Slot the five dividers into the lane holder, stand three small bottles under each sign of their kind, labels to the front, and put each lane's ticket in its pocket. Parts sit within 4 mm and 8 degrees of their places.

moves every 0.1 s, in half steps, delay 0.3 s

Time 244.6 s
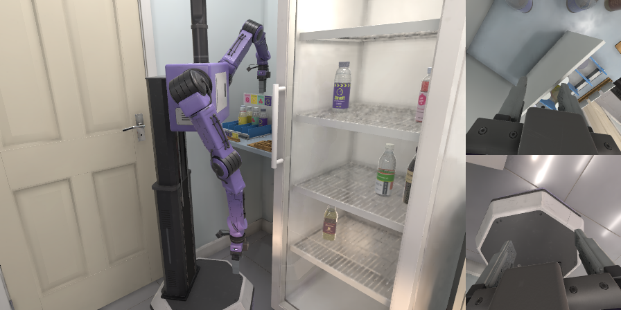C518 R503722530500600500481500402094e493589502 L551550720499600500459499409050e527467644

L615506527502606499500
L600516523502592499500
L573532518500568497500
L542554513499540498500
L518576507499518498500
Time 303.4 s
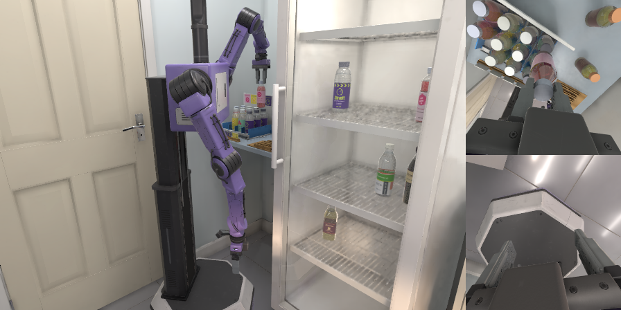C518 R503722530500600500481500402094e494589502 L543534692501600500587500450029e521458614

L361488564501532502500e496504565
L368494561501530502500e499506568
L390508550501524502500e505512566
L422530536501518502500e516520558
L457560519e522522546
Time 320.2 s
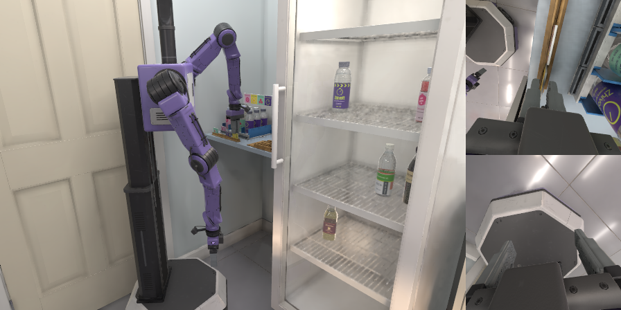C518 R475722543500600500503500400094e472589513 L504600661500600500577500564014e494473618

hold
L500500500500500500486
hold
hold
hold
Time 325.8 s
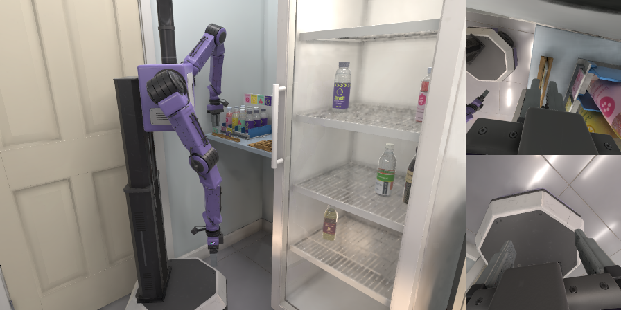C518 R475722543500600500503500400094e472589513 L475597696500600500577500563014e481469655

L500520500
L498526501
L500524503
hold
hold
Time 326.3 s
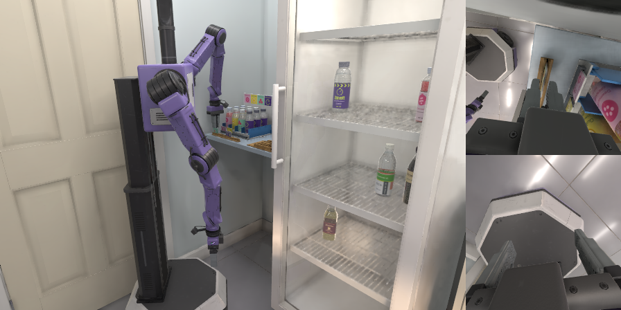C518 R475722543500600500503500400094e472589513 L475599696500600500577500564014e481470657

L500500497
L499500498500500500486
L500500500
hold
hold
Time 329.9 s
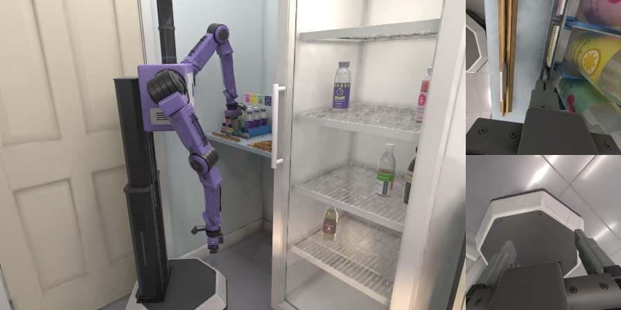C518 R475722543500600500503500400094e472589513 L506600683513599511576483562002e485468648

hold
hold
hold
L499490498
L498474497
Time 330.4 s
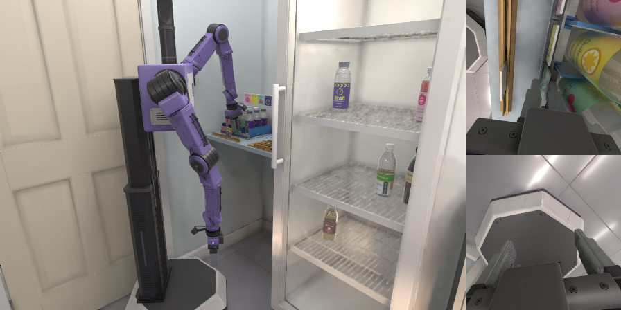C518 R475722543500600500503500400094e472589513 L506600683514598510576483563014e484468649

L487458490496500505500
L471446474493500510500
L455458459488500517500
L445486449486500521500
L451516457486500518500
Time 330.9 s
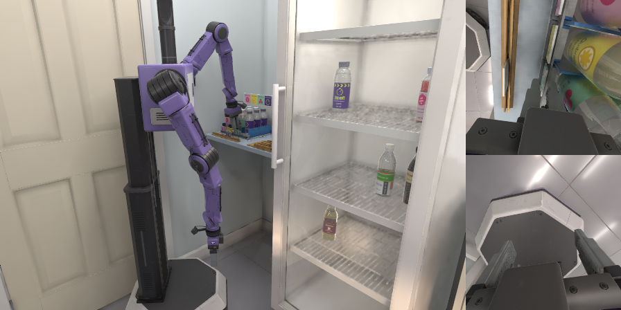C518 R475722543500600500503500400094e472589513 L505597682514599510576483563014e484466643

L469534475491500512500
L487532490
hold
hold
L498500497
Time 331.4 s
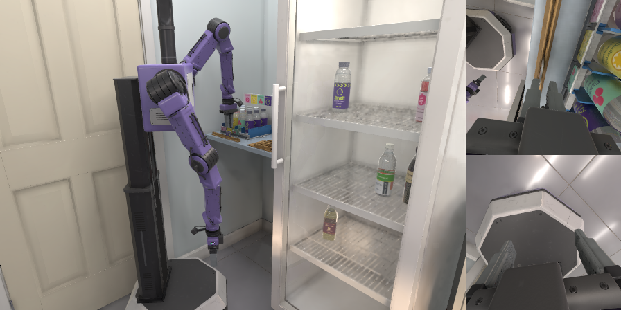C518 R475722543500600500503500400094e472589513 L495594673501600501577499564014e487466632

hold
hold
L501510502
L500520500
L500526500
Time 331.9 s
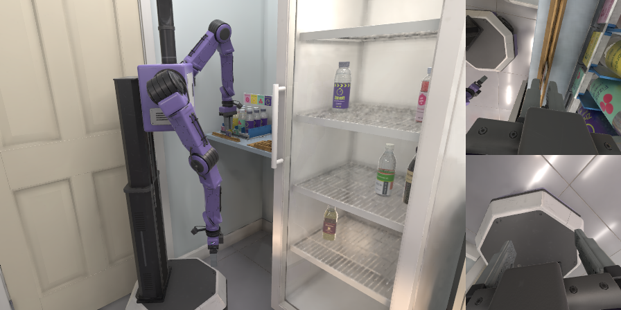C518 R475722543500600500503500400094e472589513 L494596672500600500577499563014e487467634

L500524500
L500516500
hold
hold
hold
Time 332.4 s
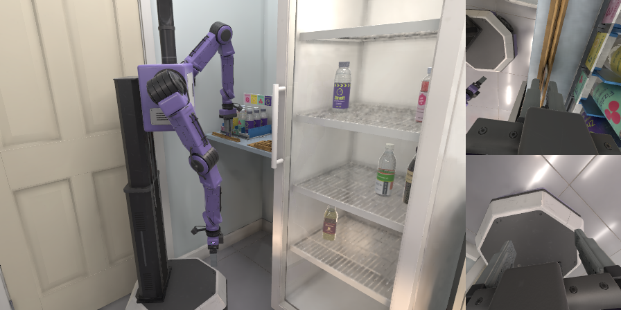C518 R475722543500600500503500400094e472589513 L494601672500600500577500564014e489469638

L500500500500500500486
hold
hold
hold
L500490500
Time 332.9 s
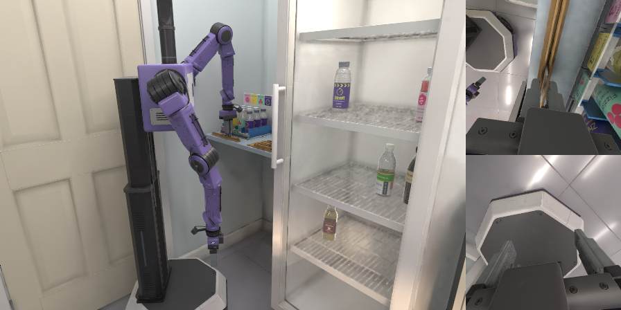C518 R475722543500600500503500400094e472589513 L494601672500600500577500563006e489469640

L500472500
L509450498502500499500
L525432497506500498500
L548436494512500496500
L571458492519502496500
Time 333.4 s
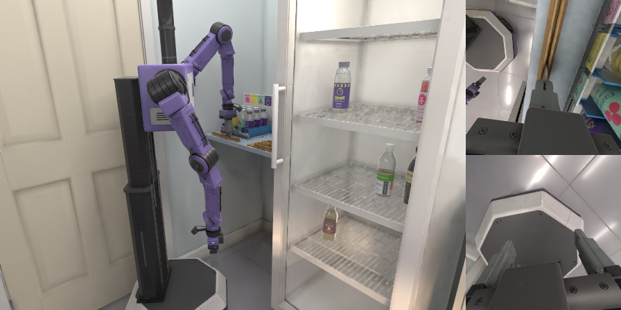C518 R475722543500600500503500400094e472589513 L494600673500600500577500563002e488468637

L583492491522502493500e520522426
L583522491522502493500e531532452
L567538493517500492500e530528490
L542542496511500494500e523518520
L517534500
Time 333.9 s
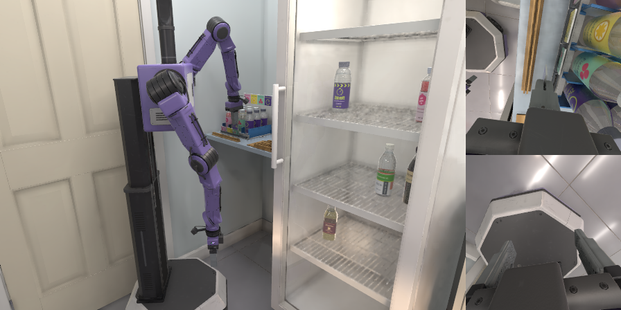C518 R475722543500600500503500400094e472589513 L506589671503599511578491562002e487467618

hold
hold
hold
L502506499
L503514498
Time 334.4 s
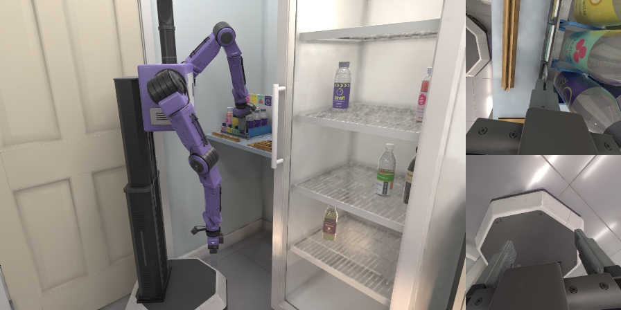C518 R475722543500600500503500400094e472589513 L515597671506598519577483561002e493471619

L503514498
L504508495
L502506499494500495500
L498508501487500490500
L497510502484500489500
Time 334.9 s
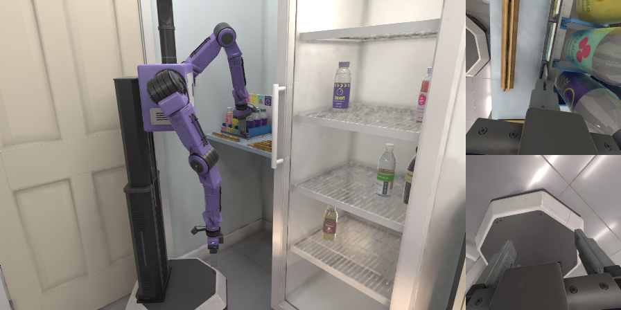C518 R475722543500600500503500400094e472589513 L516598670507598519577483561002e494472621

L498510504487500492500
L500506503494500495500
L500502500
hold
L500500500500500500500
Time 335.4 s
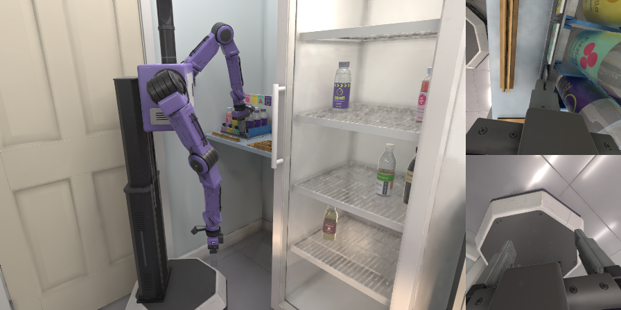C518 R475722543500600500503500400094e472589513 L515600671512599512576483563002e490469634

hold
hold
hold
hold
L500500500500500500512
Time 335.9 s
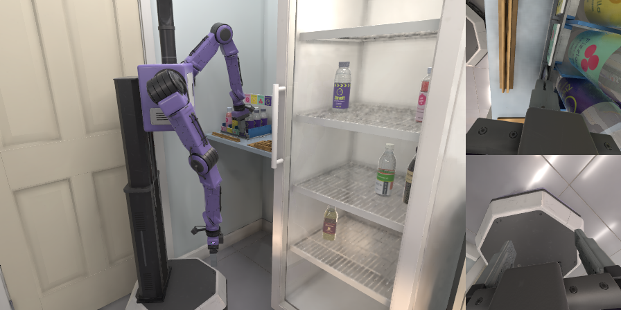C518 R475722543500600500503500400094e472589513 L515601671513599511576483563002e489469637

hold
hold
hold
L500488497
L504470492
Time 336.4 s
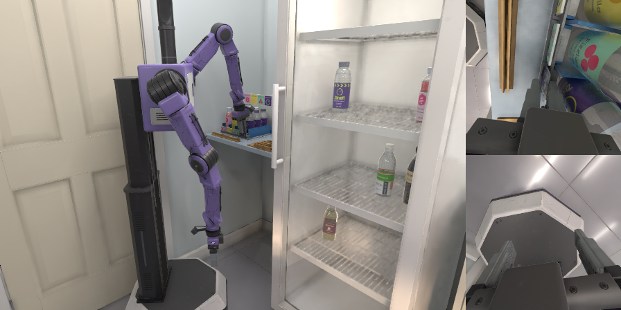C518 R475722543500600500503500400094e472589513 L515601671513599511576483563014e489469637

L521450472497500502500
L546438441495500506500
L569434411493500510500e489500371
L578436394491500512500e478496410
L580440393490500513500e473488457
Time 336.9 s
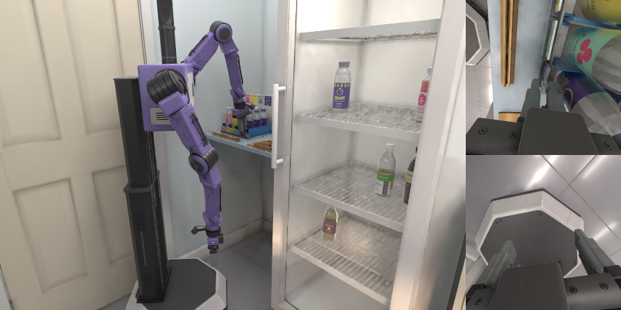C518 R475722543500600500503500400094e472589513 L517596669513599510576484563014e489467630

L581442398488500511500e477484490
L572448412490500510526e486486511
L556458431493500508500e492490519
L534474455494500505500e498494517
L516488478e500496513
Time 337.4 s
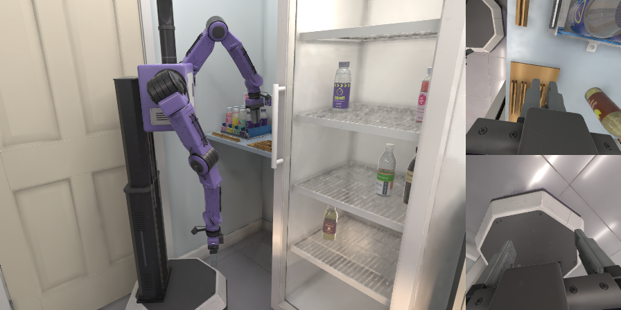C518 R475722543500600500503500400094e472589513 L534582647504600504577495563014e484466610

hold
hold
hold
hold
hold
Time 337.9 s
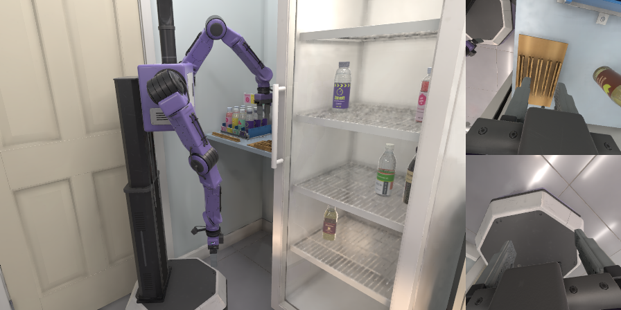C518 R475722543500600500503500400094e472588513 L541576637500600500577500563040e483465613

hold
hold
hold
hold
hold
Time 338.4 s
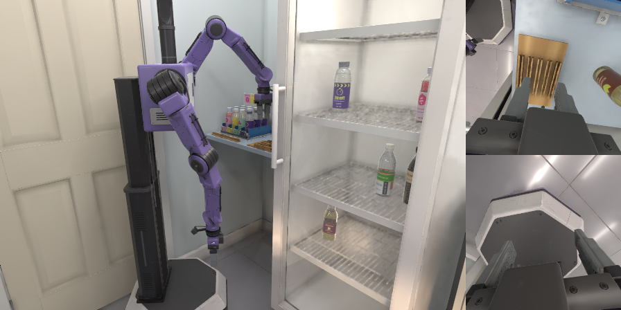C518 R475722543500600500503500400094e472589513 L541576637500600500577500563040e484465613

hold
hold
hold
hold
hold
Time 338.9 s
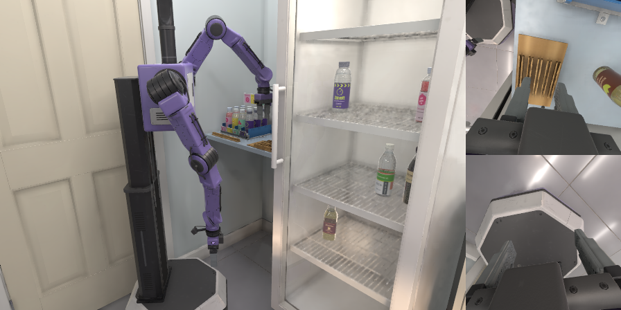C518 R475722543500600500503500400094e472589513 L541576637500600500577500563040e484465613

done
